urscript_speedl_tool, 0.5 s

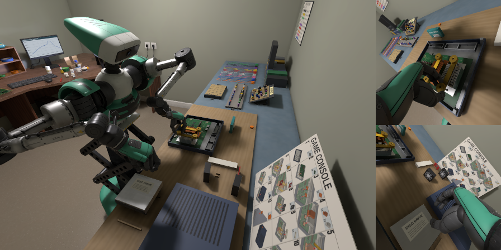R -154 481 457, 0 100 0, 100 0 8, 32, tips 15 23 125, 23 71 126, 6 70 126, -10 40 66, -22 39 60. L -55 567 791, 0 100 0, -84 0 -54, 18, tips 14 -30 124, 24 -63 125, 6 -64 124, -10 -40 64, -21 -39 57. Base. Camera 644, -1 55 83, 100 1 0

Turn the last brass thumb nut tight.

speedl(in_tool([0.000, 0.000, 0.000, 0.00, 0.00, 0.00]), a=5) # right
rq_move(171) # right
set_thumb([0.000, 0.000, 0.000]) # right
set_index([0.000, 0.000, 0.000]) # right
set_middle([0.000, 0.000, 0.000]) # right
set_ring([0.000, 0.000, 0.000]) # right
set_little([0.000, 0.000, 0.000]) # right
speedl(in_tool([-0.001, -0.002, -0.001, 0.00, 0.00, 1.16]), a=5) # left
rq_move(249) # left
set_thumb([-0.002, -0.005, -0.002]) # left
set_index([-0.001, 0.005, -0.002]) # left
set_middle([0.000, 0.005, -0.002]) # left
set_ring([0.000, 0.000, -0.009]) # left
set_little([0.001, -0.001, -0.008]) # left
set_base([0.000, 0.000, 0.000])
